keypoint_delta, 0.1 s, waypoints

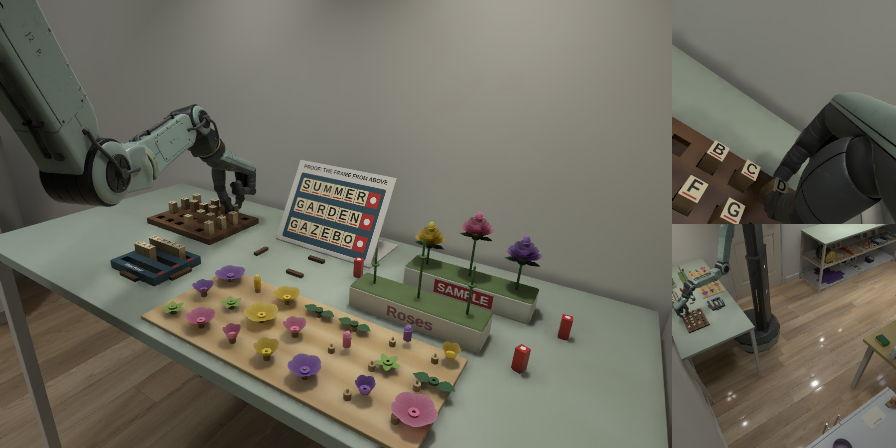R -256 396 1094, 1 100 2, 59 -2 81, 1, tips 20 41 148, 22 71 150, 8 53 86, -13 48 76. Camera 445, 1 38 93, 100 -3 0

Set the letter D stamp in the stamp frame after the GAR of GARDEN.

R500498500503500504497500496t501512496i502488496m500500498r500500498
